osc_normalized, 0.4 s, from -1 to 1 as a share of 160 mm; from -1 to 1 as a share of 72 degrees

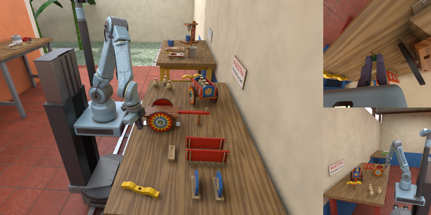R 350 -283 72, 26 -3 -97, 41 91 8, 11. Base. Camera 523 -1085 637, -8 86 -50, 100 8 -1

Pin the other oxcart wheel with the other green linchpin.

[-0.023, -0.130, 0.135, 0.089, 0.090, -0.478, 1.00, 0.000, 0.000, 0.000]
